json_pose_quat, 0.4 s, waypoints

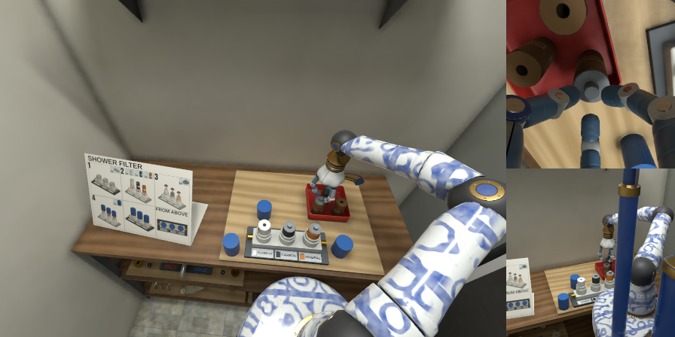R 536 -68 145, 0 1 -100, -66 75 1, 23, tips 0 -19 147, 17 10 146, -17 10 147. Base. Head 5 47. Camera 19 157 820, 68 5 -73, 8 -100 0
{"arm": {"position": [0.536, -0.068, 0.145], "rotation": [0.000, 0.356, -0.935, -0.003], "gripper": 0.023, "thumb": [0.000, -0.019, 0.147], "index": [0.017, 0.010, 0.146], "middle": [-0.017, 0.010, 0.147]}, "base": [0.000, 0.000, 0.000], "head": [0.079, 0.822]}

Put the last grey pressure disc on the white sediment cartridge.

{"arm": {"position": [0.535, -0.067, 0.118], "gripper": 0.012, "thumb": [0.000, -0.013, 0.147], "index": [0.013, 0.008, 0.146], "middle": [-0.012, 0.007, 0.147]}}
